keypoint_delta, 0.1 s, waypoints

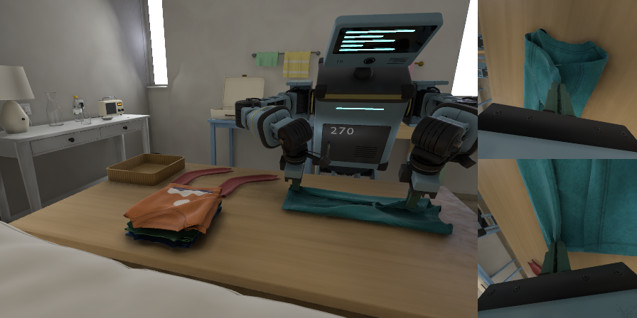R 183 315 809, 16 88 45, -30 47 -83, 3. L 450 299 650, 14 91 39, -31 41 -86, 4. Base. Camera 354, 0 27 96, 100 0 0

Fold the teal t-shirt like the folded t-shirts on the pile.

R499509500502496507500501500 L498514496501501500504497507 B500500500
